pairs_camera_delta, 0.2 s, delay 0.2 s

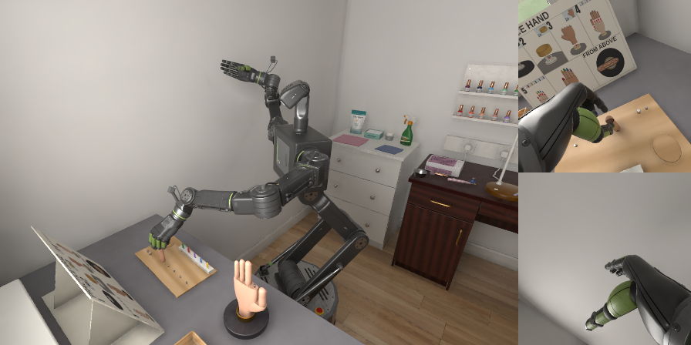R -135 -505 1373, -74 1 -67, -60 -45 66, 96, tips 15 -12 123, 21 106 124, 4 106 125, -13 107 122, -28 104 102. L -367 269 1085, -23 82 53, 68 -25 69, 11, tips 15 -29 124, 15 -66 125, 7 -43 74, -10 -41 66, -21 -39 59. Base. Camera 789, 1 -91 -42

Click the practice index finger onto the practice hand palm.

R: position x=+0 y=+0 z=+0 | L: position x=-1 y=+18 z=+8 rotation rx=+0.0 ry=-0.1 rz=+0.1 grip=+1 thumb thumb_x=+0 thumb_y=+1 thumb_z=+0 index index_x=+0 index_y=+1 index_z=+1 middle middle_x=+0 middle_y=+0 middle_z=+0 little little_x=+0 little_y=+0 little_z=+1 | base forward=+0 left=+0 turn_left=+0.0
